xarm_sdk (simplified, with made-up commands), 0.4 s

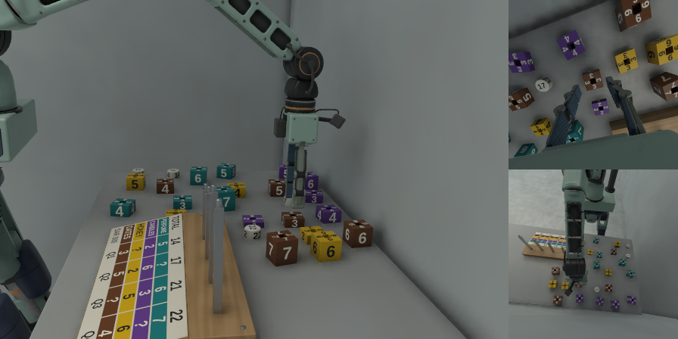R 651 -84 871, 0 0 -100, -13 -99 0, 58. Base. Camera 308 -993 1197, 25 93 -27, 97 -25 4
arm.set_servo_cartesian([650.9, -84.2, 871.3, 179.8, 0.1, -7.4])
arm.set_gripper_position(354)
base.move(0.0, 0.0, 0.0)

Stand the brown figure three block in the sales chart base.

arm.set_servo_cartesian([650.9, -84.2, 828.5, 179.7, -0.2, -7.9])
arm.set_gripper_position(195)
base.move(0.0, -0.1, 0.0)
